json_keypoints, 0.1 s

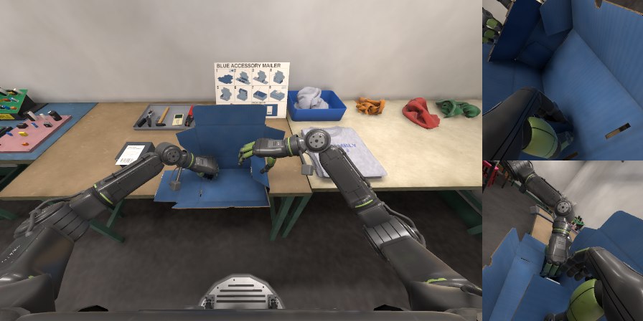R 471 -41 141, 9 39 -92, 18 90 40, 67, tips 14 6 125, 21 88 125, 4 88 125, -12 89 122, -27 89 109. L 517 128 18, 27 2 -96, -11 99 -1, 0, tips 16 -37 124, 20 -51 124, 5 -46 123, -12 -48 120, -28 -50 108. Base. Head 0 48. Camera 98 -1 583, 67 0 -74, 0 -100 0
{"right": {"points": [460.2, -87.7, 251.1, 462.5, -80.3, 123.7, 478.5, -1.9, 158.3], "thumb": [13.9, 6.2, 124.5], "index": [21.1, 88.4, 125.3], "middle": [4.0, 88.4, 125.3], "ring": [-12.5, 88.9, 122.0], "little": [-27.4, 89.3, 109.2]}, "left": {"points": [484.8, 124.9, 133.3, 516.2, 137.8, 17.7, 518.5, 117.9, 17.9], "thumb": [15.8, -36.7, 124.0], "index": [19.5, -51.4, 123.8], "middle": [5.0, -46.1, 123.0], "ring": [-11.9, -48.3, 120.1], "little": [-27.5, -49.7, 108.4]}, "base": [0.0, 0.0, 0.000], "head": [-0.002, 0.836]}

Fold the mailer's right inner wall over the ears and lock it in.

{"right": {"points": [465.5, -66.5, 236.6, 466.6, -63.1, 111.4, 478.6, 4.2, 134.0], "thumb": [15.9, 11.2, 124.5], "index": [21.1, 88.5, 125.3], "middle": [4.0, 88.7, 125.3], "ring": [-12.4, 88.3, 122.0], "little": [-27.6, 91.1, 109.1]}, "left": {"points": [482.9, 123.8, 118.9, 512.7, 137.2, 3.0, 514.8, 117.3, 3.0], "thumb": [18.0, -66.0, 110.4], "index": [19.7, -39.6, 118.7], "middle": [5.0, -42.1, 120.9], "ring": [-11.9, -48.2, 120.1], "little": [-27.0, -49.0, 108.5]}, "base": [0.0, 0.1, 0.000]}
